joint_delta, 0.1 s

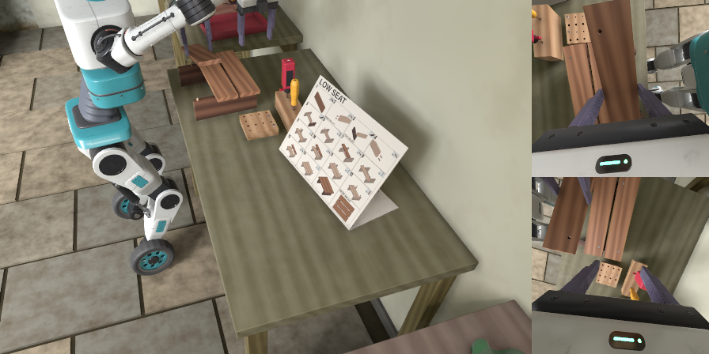R joints 129 33 -121 75 -50 87 -56, 526 -205 307, 0 15 -99, 100 -1 0, 97. L joints 141 10 -129 108 -31 45 -36, 369 -28 215, -3 -28 -96, -100 9 1, 79. Torso joints 332. Base. Camera -66 -1476 998, 32 64 -70, 90 -44 0

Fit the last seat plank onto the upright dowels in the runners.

R500450483450472539488500 L526410490475508534534487 B500500500
